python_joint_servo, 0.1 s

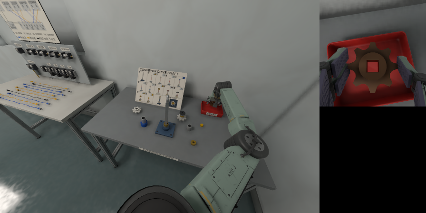R joints 65 85 -79 55 -113 65 -157, 871 -482 84, 47 -29 -84, -52 -85 0, 73. Torso joints 606. Base. Camera 241 -6 605, 76 -5 -65, -7 -100 0
arm.servo_j([1.132, 1.483, -1.381, 0.962, -1.966, 1.132, -2.744])
arm.gripper.move(0.073)
torso.move(0.606)
base.move(0.000, 0.000, 0.000)

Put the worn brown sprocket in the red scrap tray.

arm.servo_j([1.176, 1.475, -1.392, 1.047, -1.981, 1.144, -2.700])
arm.gripper.move(0.065)
